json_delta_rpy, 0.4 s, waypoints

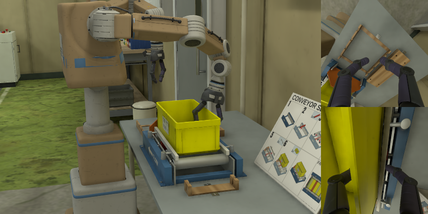R 399 -202 126, -29 1 -96, 96 -5 -29, 50, tips 0 -34 146, 0 33 147. L 337 273 235, 0 0 -100, 77 64 0, 24, tips 0 21 146, 0 -20 147. Base. Camera -177 -1708 613, 25 94 -24, 96 -26 -3

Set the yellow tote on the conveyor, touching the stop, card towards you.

{"right": {"position": {"x": 0.3, "y": -0.7, "z": 56.8}, "rotation": {"roll": -0.1, "pitch": -0.6, "yaw": 0.2}, "thumb": {"thumb_x": 0.0, "thumb_y": -0.1, "thumb_z": 0.0}, "index": {"index_x": 0.0, "index_y": 0.5, "index_z": -0.4}}, "left": {"position": {"x": 0.1, "y": 0.3, "z": -0.1}, "rotation": {"roll": 0.1, "pitch": 0.0, "yaw": 0.0}, "index": {"index_x": 0.0, "index_y": -0.4, "index_z": -0.9}}, "base": {"forward": 0.0, "left": 0.1, "turn_left": 0.0}}
